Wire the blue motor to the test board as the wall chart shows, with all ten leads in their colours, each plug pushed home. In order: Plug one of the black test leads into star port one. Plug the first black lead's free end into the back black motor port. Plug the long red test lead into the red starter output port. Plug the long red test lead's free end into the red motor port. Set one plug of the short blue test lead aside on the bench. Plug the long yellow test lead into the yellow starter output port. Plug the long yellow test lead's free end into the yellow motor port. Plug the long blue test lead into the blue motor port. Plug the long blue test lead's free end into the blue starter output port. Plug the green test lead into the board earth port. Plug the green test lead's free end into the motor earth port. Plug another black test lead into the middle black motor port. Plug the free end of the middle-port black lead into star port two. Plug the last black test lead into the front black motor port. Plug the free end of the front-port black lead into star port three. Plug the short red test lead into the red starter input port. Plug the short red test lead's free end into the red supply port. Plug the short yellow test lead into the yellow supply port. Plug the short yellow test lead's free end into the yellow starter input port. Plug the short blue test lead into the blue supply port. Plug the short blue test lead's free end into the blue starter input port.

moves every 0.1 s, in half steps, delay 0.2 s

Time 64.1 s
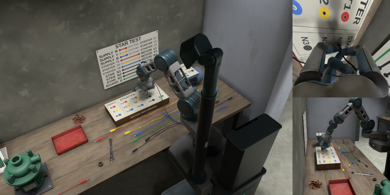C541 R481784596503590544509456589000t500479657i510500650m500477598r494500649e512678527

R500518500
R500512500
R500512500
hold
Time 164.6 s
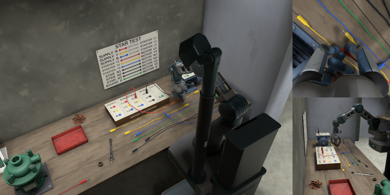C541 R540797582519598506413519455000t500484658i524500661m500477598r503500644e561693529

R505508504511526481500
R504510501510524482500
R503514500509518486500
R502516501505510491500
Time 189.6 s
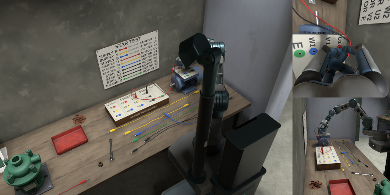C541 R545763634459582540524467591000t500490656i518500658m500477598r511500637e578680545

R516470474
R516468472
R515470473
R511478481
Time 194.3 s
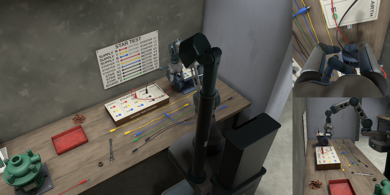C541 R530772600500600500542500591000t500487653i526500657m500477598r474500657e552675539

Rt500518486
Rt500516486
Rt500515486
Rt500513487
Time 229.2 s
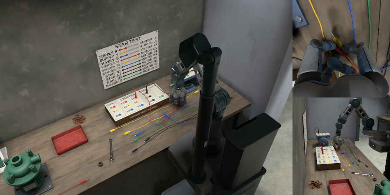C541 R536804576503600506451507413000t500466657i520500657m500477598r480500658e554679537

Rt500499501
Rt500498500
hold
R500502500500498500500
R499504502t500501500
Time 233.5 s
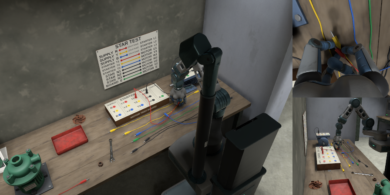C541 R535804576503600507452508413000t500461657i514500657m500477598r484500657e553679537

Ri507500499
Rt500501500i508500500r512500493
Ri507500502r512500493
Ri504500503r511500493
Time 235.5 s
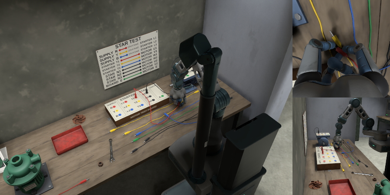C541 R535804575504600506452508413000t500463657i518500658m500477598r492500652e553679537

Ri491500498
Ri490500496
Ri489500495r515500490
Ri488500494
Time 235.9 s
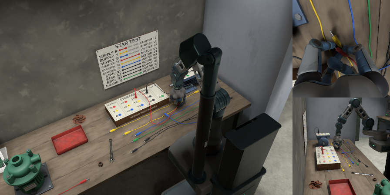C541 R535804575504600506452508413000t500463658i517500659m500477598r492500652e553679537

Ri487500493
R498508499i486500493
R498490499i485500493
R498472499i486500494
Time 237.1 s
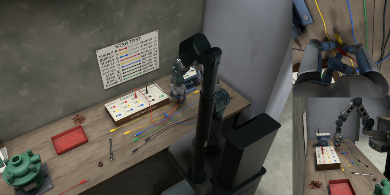C541 R535797575502600506452507413000t500463658i519500659m500477598r494500651e556675532

Rt500511502i487500494
Rt500512501i484500493r510500493
Rt500513500r511500492
Rt500518496r511500492
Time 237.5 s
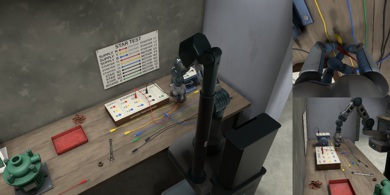C541 R535796575502600506452507413000t500472660i522500660m500477598r499500647e556675532

Rt500524489r510500492
Rt500500496i490500496
Rt500493498r508500494
Rt500496499i489500495r507500495
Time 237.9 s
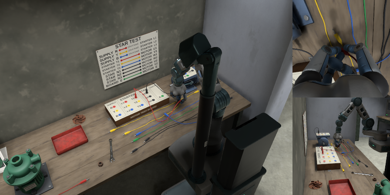C541 R535796575502600506452507413000t500489659i523500660m500477598r501500645e556675532

hold
Rt500501501r508500494
Ri489500496r508500493
Ri486500496r511500491
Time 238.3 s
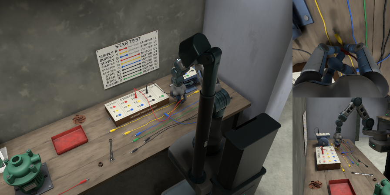C541 R535796575502600506452507413000t500484657i524500660m500477598r502500644e556675532

Rr511500490
Ri486500495
Ri485500494
Rr508500493
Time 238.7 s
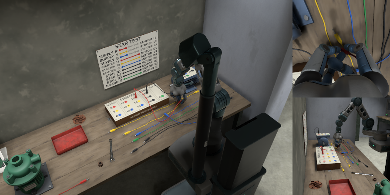C541 R535796575502600506452507413000t500484658i525500662m500477598r504500642e556675532

Ri488500495r504500497
hold
hold
hold
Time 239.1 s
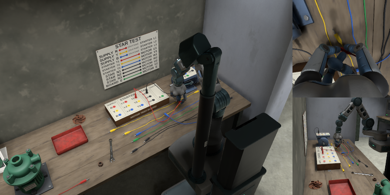C541 R535796575502600506452507413000t500484658i525500661m500477598r507500639e556675532

hold
hold
hold
hold
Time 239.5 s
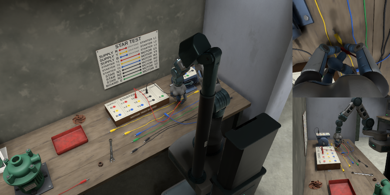C541 R535796575502600506452507413000t500484658i526500662m500477598r507500640e556675532

hold
hold
hold
hold
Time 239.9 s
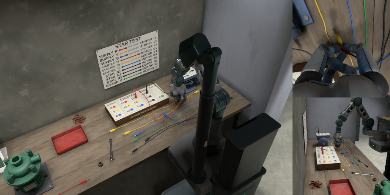C541 R535796575502600506452507413000t500484658i526500662m500477598r507500640e556675532

hold
hold
hold
hold
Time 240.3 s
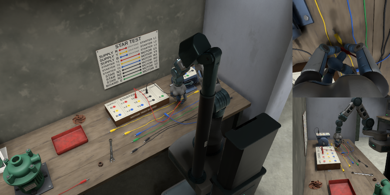C541 R535797575502600506452507413000t500484658i526500662m500477598r507500640e556675532

hold
hold
hold
hold
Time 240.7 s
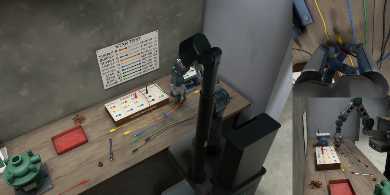C541 R535797575502600506452507413000t500484658i526500662m500477598r507500640e556675532

hold
Rr504500501
Rr507500499
hold
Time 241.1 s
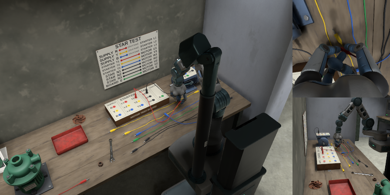C541 R535797575502600506452507413000t500484658i526500662m500477598r507500640e556675532

Rr507500498
Rr506500499
Rr506500498
hold
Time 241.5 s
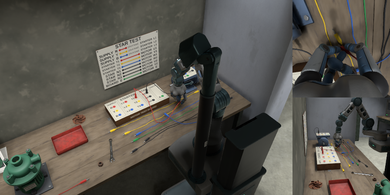C541 R535797575502600506452507413000t500484658i528500662m500477598r507500644e556675532

hold
hold
Ri499500500r497500503
Ri499500500r495500505
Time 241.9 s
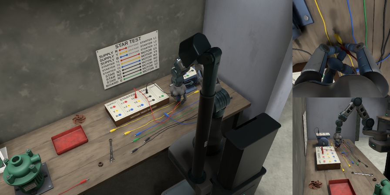C541 R535797575502600506452507413000t500484658i528500663m500477598r508500645e556675532

Ri499500500r494500505
hold
Rr500500499
Rr501500498
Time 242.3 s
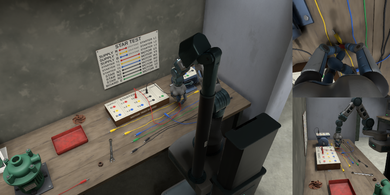C541 R535797575502600506452507413000t500484658i528500663m500477598r503500650e556675532

Rr501500498
Rr500500498
hold
hold
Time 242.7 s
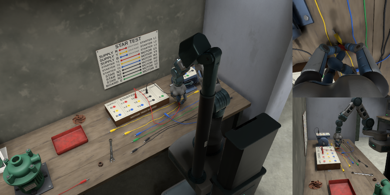C541 R535796575502600506452507413000t500484658i528500663m500477598r504500648e556675532

hold
Rt500488499i496500497r485500509
Rr486500508
Rt500486499i496500497r487500506
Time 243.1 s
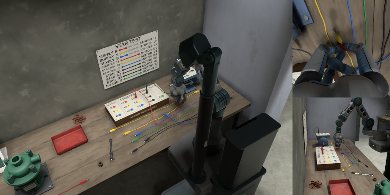C541 R535796575502600506452507413000t500484658i528500663m500477598r503500647e556675532

Rt500490501i495500497r488500504
Rr489500504
hold
Rt500499500r496500501
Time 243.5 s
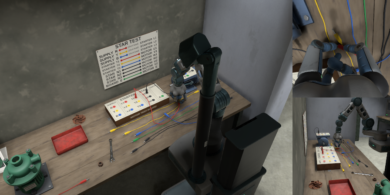C541 R535797575502600506452507413000t500467657i522500659m500477598r486500656e556675532

hold
hold
R496496499500496500500
R488490498497488500500
R483486496494480501500
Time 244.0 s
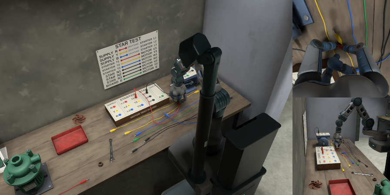C541 R535796575502600506452507412000t500465658i520500658m500477598r480500657e556675532

R478482495494476501500
R475480495494474501500
R475480495494474501500
R483486496496480502500
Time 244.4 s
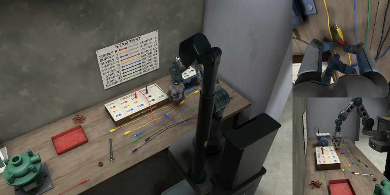C541 R531793574501600503466504406000t500465658i520500658m500477598r480500657e556674532

R488490498496486502500
hold
hold
hold
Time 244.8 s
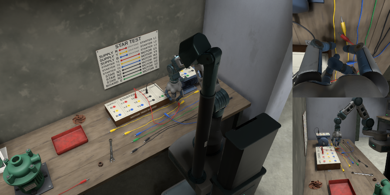C541 R527790574500600500479501402000t500465658i520500658m500477598r480500657e555674531

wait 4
Rt500494500
hold
Rt500495500
hold
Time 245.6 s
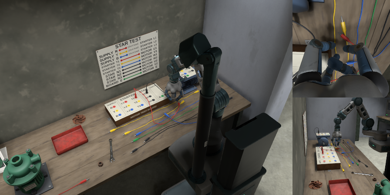C541 R527790574500600500479500402000t500462658i520500658m500477598r480500657e555674531

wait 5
R511508499503492500500
R524518499506484499500
R538530498508476499500
R544538500510472501500
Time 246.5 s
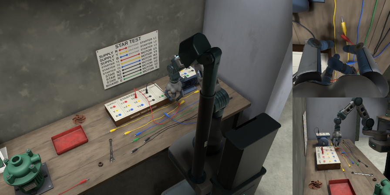C541 R528791574500600501481501402000t500459658i520500658m500477598r480500657e555674531

R534540500507480501500
R516536500
R503528500501498498500
R500520500
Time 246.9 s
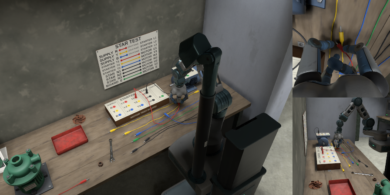C541 R536798574500600507497507400000t500459658i520500658m500477598r480500657e558676532

R500514500
R500512500
hold
hold
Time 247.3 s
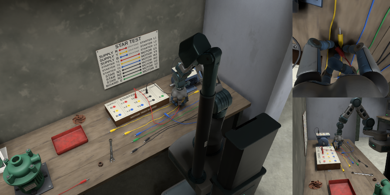C541 R536803574500600507499507400000t500459658i520500658m500477598r480500657e556678535

hold
Rr514500494
Ri494500500r516500492
Ri493500500r516500491
Ri493500500r515500490
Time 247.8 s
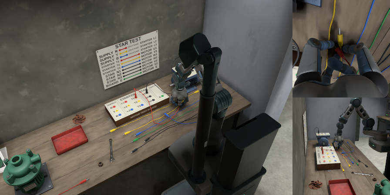C541 R536804574500600507498507400000t500459658i520500658m500477598r483500656e556678535

Ri492500499r514500490
Ri489500497r514500490
Ri486500495r514500490
Ri486500494r514500490
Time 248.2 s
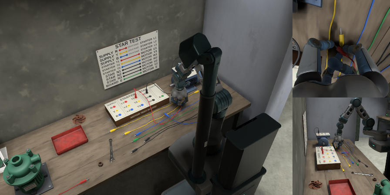C541 R536803574501600507498507400000t500459658i519500660m500477598r494500650e556678535

Ri487500494
Ri488500495
Ri489500495
hold
R500504500i490500495r513500490
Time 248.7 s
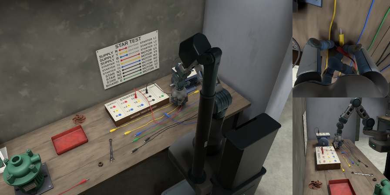C541 R536803574501600507498507400000t500459658i519500660m500477598r496500649e556678535

R500488500
R501470498i488500494
R501458498500500503500i486500493
R500460500i483500492
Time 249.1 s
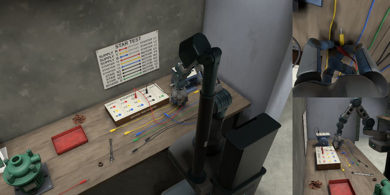C541 R536803574501600507498507400000t500459658i521500660m500477598r497500648e556678535

R500476500
Rt500501499
hold
hold
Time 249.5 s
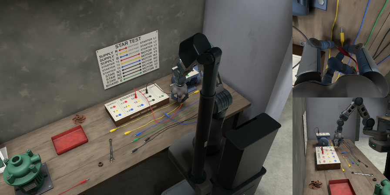C541 R536795574499600507498507400000t500459658i521500660m500477598r499500647e560674530

Rt500511500i492500496r511500493
Rt500509504i489500495r513500490
Rt500510504i485500494
Rt500510503i483500493
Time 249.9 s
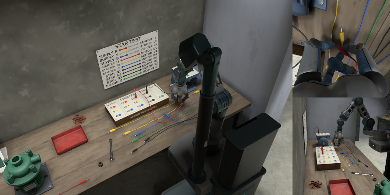C541 R536795573499600507498507400000t500465657i523500660m500477598r500500646e560674530

Rt500510502
Rt500513500r510500492
Rt500519495
hold
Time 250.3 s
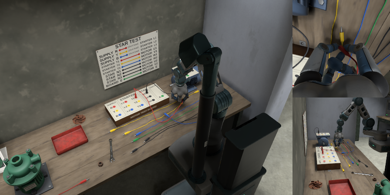C541 R536795574499600507498507400000t500476662i523500661m500477598r502500645e560674530

Rt500503495
Rt500491498
Rt500490499r507500495
Rt500489498
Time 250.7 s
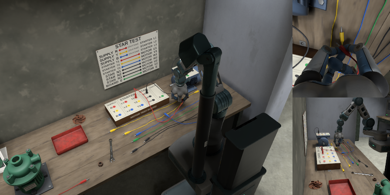C541 R536795574499600507498507400000t500487657i524500661m500477598r504500643e560674530

R500496500t500495499
R499486494500508500500t500502500
R500472484500516500500t500507502
R497456472500526500500
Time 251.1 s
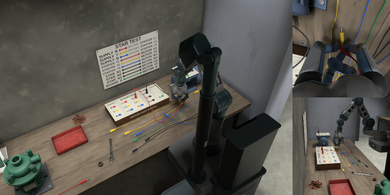C541 R536794573499600507498507400000t500476656i523500661m500477598r504500643e560674530

R497446466497534500500t500506500
R495444462497538500500t500509499
R493448458497540500500t500511498
R490458453498540499500t500512496
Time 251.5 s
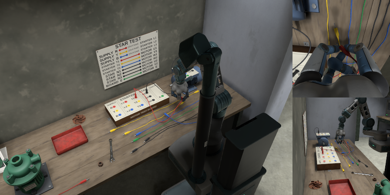C541 R536785568500600507477507403000t500481659i524500661m500477598r504500643e563669522

R484468450498538499500t500506496
R480480446498538499500t500501497
R476488441496538499500t500496497
R473496439497538500500
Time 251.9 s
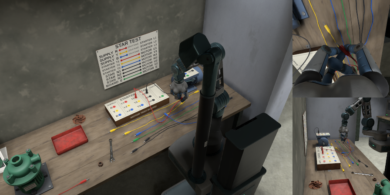C541 R533776557502600506450507414000t500489657i524500661m500477598r504500643e566665512

R470502436498538499500t500496502e503500487
R471506434498538499500t500495506e504502493
R471506434498540499500t500498505e501502493
R469504435498540499500t500497505e497502495
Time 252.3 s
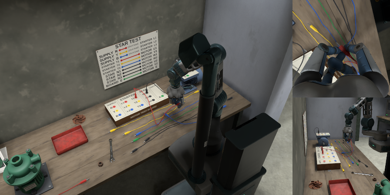C541 R527776544505600505428507431000t500485656i524500661m500477598r504500643e567664507

R469504435498538499500t500500502e494502495
R471504434500538500500t500501498
R471506434500538500500t500502495
R471508434498538499500
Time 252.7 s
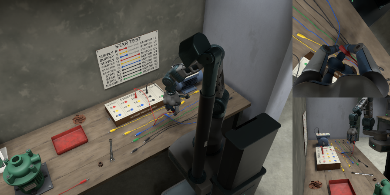C541 R521777530507600503411508455000t500482662i524500661m500477598r504500643e566664505

R476512438498538499500
R487530447500536500500
R501548459500532500500e469514497
R518558481498520499500e476520498
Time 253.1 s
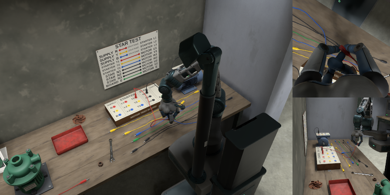C541 R516779516508600502402508481000t500482657i524500661m500477598r504500643e562664504

R530560504500510500500e480522502
R534560515e481520507
R533556517e481520510
R531544516e491520508
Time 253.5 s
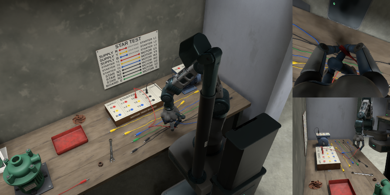C541 R520792514509600501401509494000t500482657i524500661m500477598r504500643e555668504

R529534512e499516504
R525522508
R520514504
R517508504
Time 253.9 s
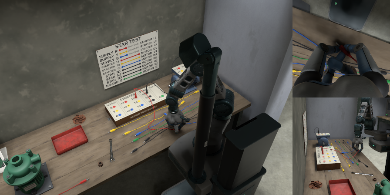C541 R526801516509600501401509494000t500482657i524500661m500477598r504500643e553672505

R517508504
Re507506498
R504502501
hold
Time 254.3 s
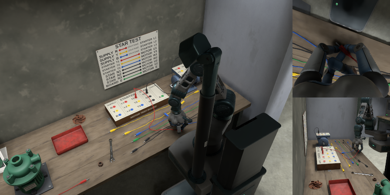C541 R530803517509600501401509494000t500482657i524500661m500477598r504500643e553673506

hold
Rt500490500i502500498r493500506
Rt500490497i507500499r487500507
Rt500490497i507500499r486500508
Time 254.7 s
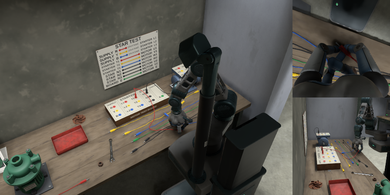C541 R530803517509600501401509494000t500482657i524500661m500477598r504500643e554673506

Rt500487499i501500498r488500506
Rt500491501i495500497r488500504
Rt500496502i493500498r489500503
Rr491500502
